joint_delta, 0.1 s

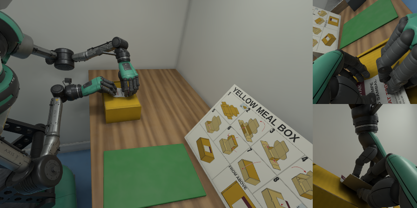R joints 36 10 -74 112 -65 -82 76, 476 80 898, 85 0 -53, 53 -5 85, 0, tips 16 42 124, 21 52 126, 4 53 125, -13 47 122, -27 49 110. L joints 60 28 -36 93 80 -87 -40, 529 59 897, 1 -7 -100, -11 99 -7, 29, tips 15 -25 124, 21 -69 125, 4 -70 125, -13 -70 122, -27 -72 110. Torso joints 191. Base. Camera 337 -627 1350, 39 72 -58, 91 -38 13

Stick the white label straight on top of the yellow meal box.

R501500501500501501499500t501512496i499492497m500496498r500501500l500501500 L491500497494497507491501t501501500i500500500r500500500l500500500 B500500500
